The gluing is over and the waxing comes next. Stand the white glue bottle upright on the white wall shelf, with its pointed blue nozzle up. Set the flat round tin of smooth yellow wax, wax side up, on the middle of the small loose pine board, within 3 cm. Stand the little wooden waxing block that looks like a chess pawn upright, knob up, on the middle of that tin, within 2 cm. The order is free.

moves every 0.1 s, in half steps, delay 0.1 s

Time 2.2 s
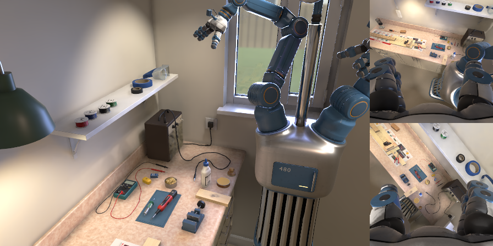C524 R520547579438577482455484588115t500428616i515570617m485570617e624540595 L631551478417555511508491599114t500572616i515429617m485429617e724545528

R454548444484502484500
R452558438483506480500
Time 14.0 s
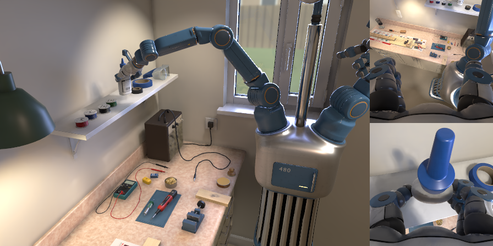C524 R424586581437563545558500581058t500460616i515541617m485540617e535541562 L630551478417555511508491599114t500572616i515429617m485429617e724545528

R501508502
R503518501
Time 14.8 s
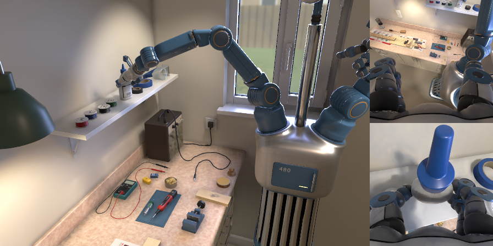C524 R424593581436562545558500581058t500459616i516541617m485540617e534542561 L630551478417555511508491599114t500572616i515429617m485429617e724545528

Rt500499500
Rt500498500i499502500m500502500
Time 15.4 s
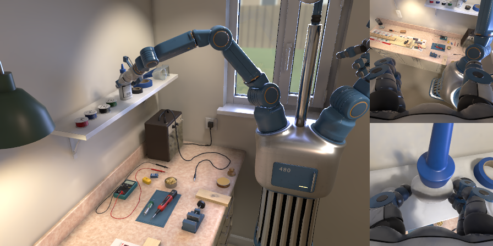C524 R424594581437563545558500581067t500455616i515545617m485544618e534542562 L630551478417555511508491599114t500572616i515429617m485429617e724545528

R500500500i500507500
hold
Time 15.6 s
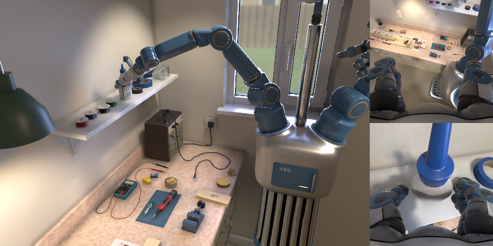C524 R425594581437563545558500581081t500448616i515551618m485551618e534542562 L631551478417555511508491599114t500572616i515429617m485429617e724545528

hold
hold
hold
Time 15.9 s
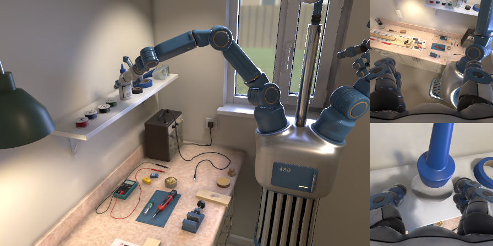C524 R424594581437563545558500581086t500445616i515553617m485553618e534542562 L630551478417555511508491599114t500572616i515429617m485429617e724545528

R514494491
R529488480
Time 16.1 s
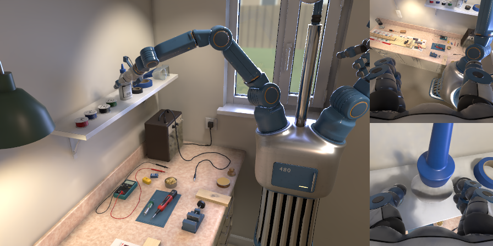C524 R425594581437563545558500581086t500445616i515553617m485554618e534542562 L631551478417555511508491599114t500572616i515429617m485429617e724545528

R548478467
R567474456t500497500i500503500m500503500
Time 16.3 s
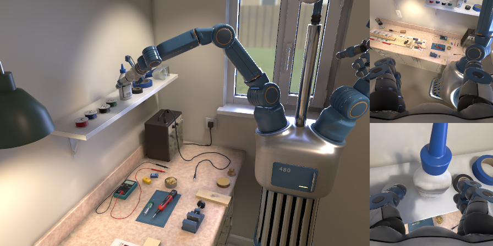C524 R429592578437563545558500581086t500445616i515553617m485554618e537540562 L630551478417555511508491599114t500572616i515429617m485429617e724545528

R583482453t500496500i500504500m500504500
R590494453499502498500
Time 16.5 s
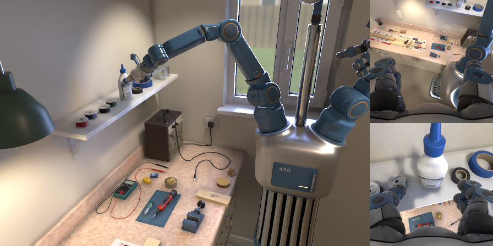C524 R437589573437563545558500582088t500444616i515554618m485555618e543536564 L630551478417555511508491599114t500572616i515429617m485429617e724545528

R593510458499504496500
R593526462499504496500
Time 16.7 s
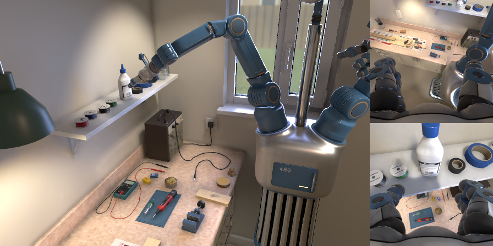C524 R448589568437563545558500581092t500442616i515556618m485557618e549532568 L631551478417555511508491599114t500572616i515429617m485429617e724545528

R584546467498504494500
R569568474498504494500
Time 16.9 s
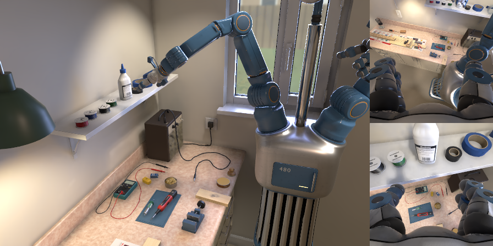C524 R458593564438564546559500581093t500441616i515557618m485557618e554530572 L631551478417555511508491599114t500572616i515429617m485429617e724545528

R547588488498504494500
R525600498498504494500
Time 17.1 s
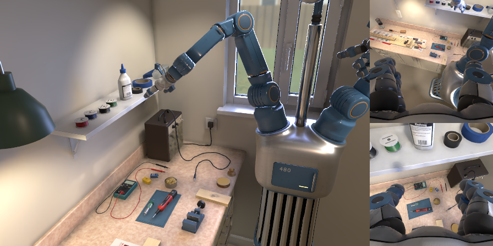C524 R465601561440566546560499580093t500441616i515557618m485557618e556530573 L631551478417555511508491599114t500572616i515429617m485429617e724545528

R511604507498504494500
R508606510498502494500
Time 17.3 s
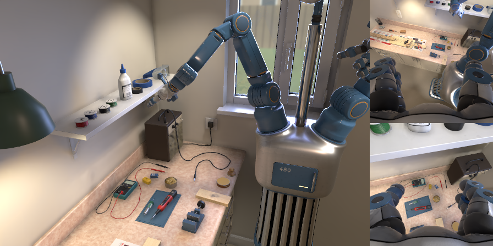C524 R467613562442567547562498579093t500441616i515557618m485557618e553531570 L631551478417555511508491599114t500572616i515429617m485429617e724545528

R513604513498502494500
R519602513498504494500
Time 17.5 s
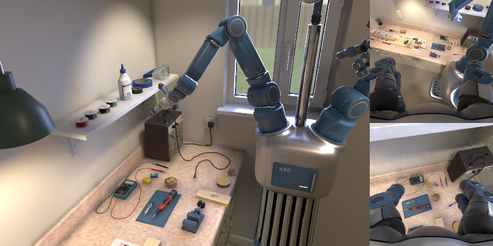C524 R467625563444568547562497578093t500441616i515557618m485557618e548533566 L630551478417555511508491599114t500572616i515429617m485429617e724545528

R525602513498504494500
R529600511498504494500e447534469
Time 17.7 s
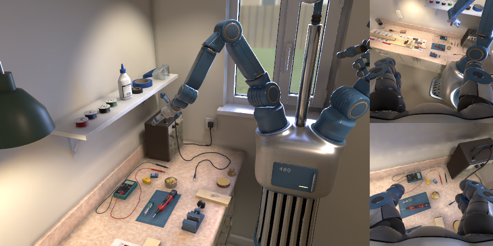C524 R470636564446570547564497577093t500441616i515557618m485557618e542536561 L631551478417555511508491599114t500572616i515429617m485429617e724545528

R535598511496504495500
R541596514496504495500
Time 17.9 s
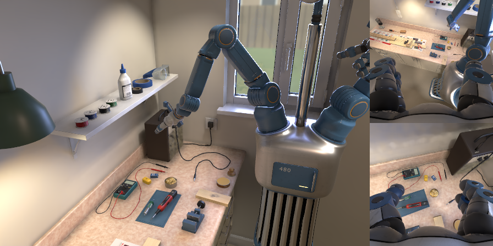C524 R473648566448571548565496576093t500441616i515557618m485557618e536540557 L631551478417555511508491599114t500572616i515429617m485429617e724545528

R549592513498504494500
R555590513498504494500
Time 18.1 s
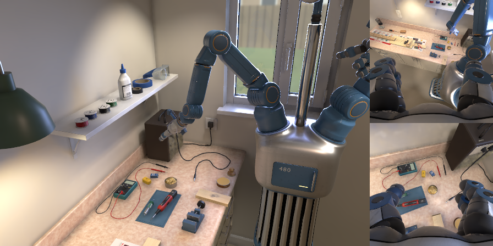C524 R478658567451573548566495575093t500441616i515557618m485557618e531545554 L630551478417555511508491599114t500572616i515429617m485429617e724545528

R559586512498504494500
R561582513498504494500
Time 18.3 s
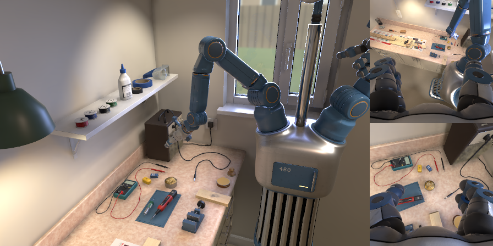C524 R484668568453574548567494574093t500441616i515557618m485557618e525551550 L631551478417555511508491599114t500572616i515429617m485429617e724545528

R566580514498504494500
R570578514496504495500
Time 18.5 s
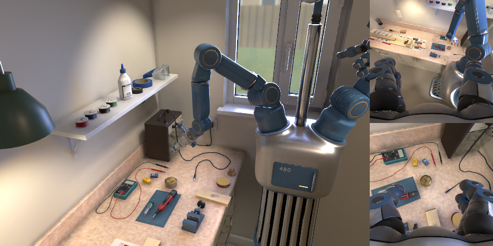C524 R491678570455575548568493573093t500441616i515557618m485557618e520558547 L631551478417555511508491599114t500572616i515429617m485429617e724545528

R572574514496504495500
R576572512498504494500
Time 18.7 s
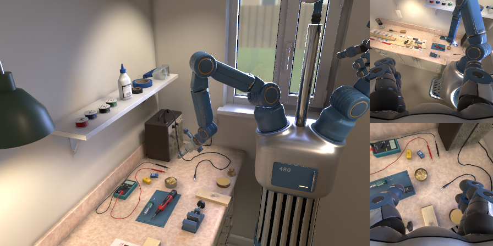C524 R499686572457577548569493572093t500441616i515557618m485557618e515566545 L631551478417555511508491599114t500572616i515429617m485429617e724545528

R580568511498502494500
R580566513499502496500
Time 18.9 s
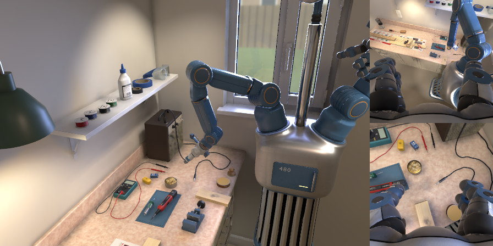C524 R508694573460578548569492571093t500441616i515557618m485557618e511575544 L631551478417555511508491599114t500572616i515429617m485429617e724545528

R580566513499504496500
R580568513498504494500
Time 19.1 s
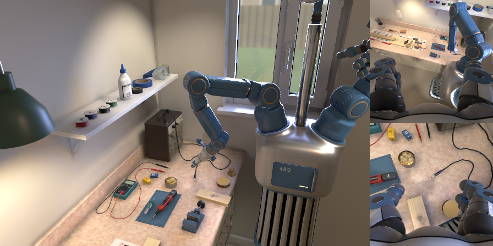C524 R517702574461579548570491571093t500441616i515557618m485557618e508586542 L631551478417555511508491599114t500572616i515429617m485429617e724545528

R580568513498502494500
R579566513499502496500
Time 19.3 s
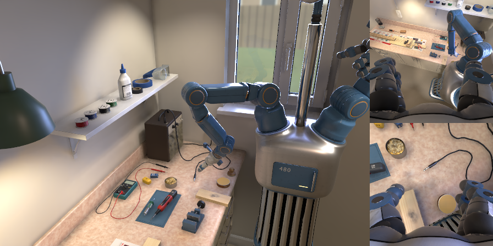C524 R526710576464580548571490570093t500441616i515557618m485557618e506597541 L631551478417555511508491599114t500572616i515429617m485429617e724545528

R576560512499502496500
R569554510499502496500
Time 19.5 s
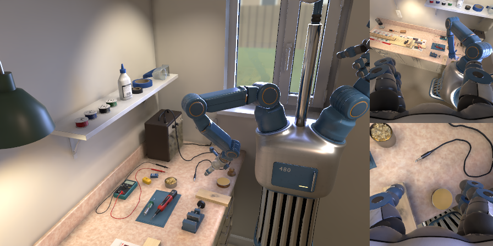C524 R535717577465580548571490569093t500441616i515557618m485557618e505610541 L631551478417555511508491599114t500572616i515429617m485429617e724545528

R556546509499502498500
R545538508499502498500
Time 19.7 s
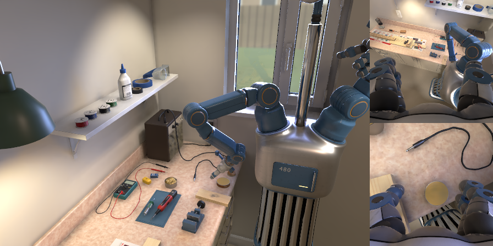C524 R542723578466581548572489569093t500441616i515557618m485557618e507621541 L631551478417555511508491599114t500572616i515429617m485429617e724545528

R532526506
R520516504
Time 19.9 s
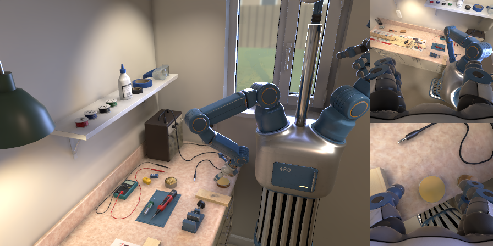C524 R546727579467581548572489568093t500441616i515557618m485557618e508629541 L631551478417555511508491599114t500572616i515429617m485429617e724545528

R511508501
hold
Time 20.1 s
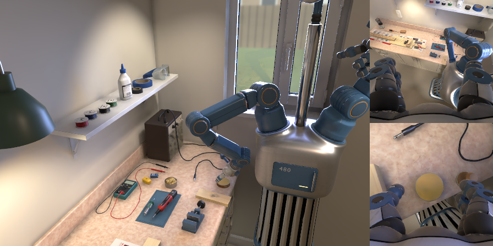C524 R548728579467581548572489568093t500441616i515557618m485557618e509632541 L631551478417555511508491599114t500572616i515429617m485429617e724545528

hold
R501500502
hold
